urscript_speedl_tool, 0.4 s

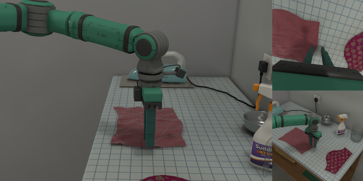R 41 431 812, 0 100 0, 8 0 -100, 32. Camera 466, 0 33 94, 100 -1 0

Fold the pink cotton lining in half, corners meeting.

speedl(in_tool([-0.001, -0.010, 0.027, 0.00, 0.00, 0.10]), a=5)
rq_move(191)
